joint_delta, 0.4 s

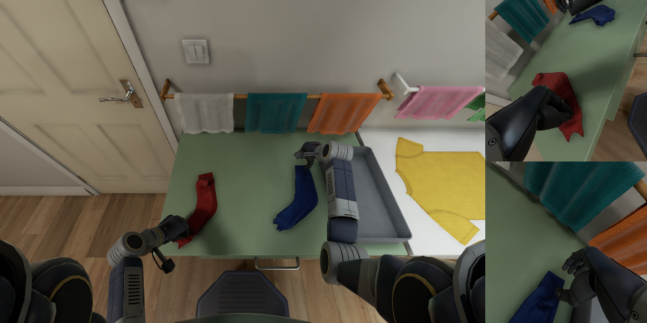R joints 14 22 -5 72 11 -58 -15, 579 -262 878, 0 0 -100, 100 5 0, 37, tips 15 21 124, 21 73 125, 4 73 125, -13 73 122, -28 76 109. L joints 12 -27 11 103 41 -60 -70, 294 214 816, 0 0 -100, -83 55 0, 0, tips 15 -49 124, 22 -53 126, 5 -48 125, -13 -47 121, -27 -49 109. Torso joints 709. Base. Head 0 55. Camera 104 -1 1559, 57 0 -82, 0 -100 0

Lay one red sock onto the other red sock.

R500500500500500500500501t500500500i500499500m500500500r500500500l500499500 L531429484525506569525500t505466480i496525488m500510494l500500500 B500500500
